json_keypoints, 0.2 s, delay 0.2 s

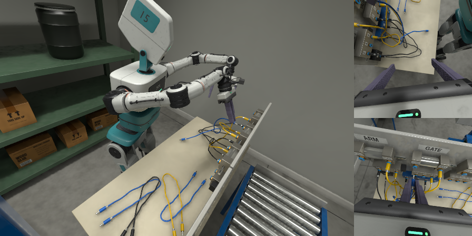R 591 26 280, 51 -15 -85, -28 -96 0, 12. L 484 282 250, -1 -41 -91, -100 2 0, 128. Base. Camera 502 -760 764, -22 78 -59, 92 36 14
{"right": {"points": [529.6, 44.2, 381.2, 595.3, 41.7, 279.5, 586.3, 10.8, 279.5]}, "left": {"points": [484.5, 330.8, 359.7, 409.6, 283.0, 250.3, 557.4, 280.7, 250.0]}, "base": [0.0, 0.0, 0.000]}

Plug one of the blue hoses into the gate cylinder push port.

{"right": {"points": [539.8, 40.1, 376.5, 604.5, 32.0, 275.3, 598.8, 12.6, 275.2]}, "left": {"points": [484.4, 330.7, 360.2, 409.4, 282.9, 250.8, 557.4, 280.6, 250.5]}, "base": [0.1, 0.0, 0.000]}
